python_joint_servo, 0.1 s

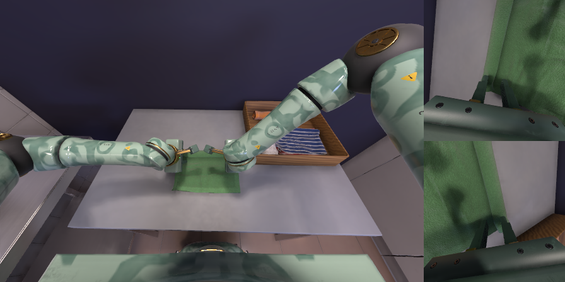R joints 112 6 -141 115 -153 63 25, 460 -68 838, 50 3 -87, 87 0 50, 28. L joints 76 41 -100 121 54 -79 23, 460 114 838, 49 -17 -85, -87 1 -50, 28. Torso joints 309. Base. Head 0 52. Camera 152 0 1338, 62 0 -79, 0 -100 0
right.servo_j([1.958, 0.106, -2.453, 2.009, -2.662, 1.104, 0.436])
right.gripper.move(0.028)
left.servo_j([1.331, 0.718, -1.752, 2.115, 0.944, -1.387, 0.410])
left.gripper.move(0.028)
torso.move(0.309)
base.move(0.000, 0.000, 0.000)
head.move(0.000, 0.908)

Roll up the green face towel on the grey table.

right.servo_j([1.988, 0.176, -2.380, 1.979, -2.408, 1.022, 0.222])
right.gripper.move(0.035)
left.servo_j([1.413, 0.711, -1.732, 2.084, 1.183, -1.380, 0.326])
left.gripper.move(0.035)
head.move(0.002, 0.907)
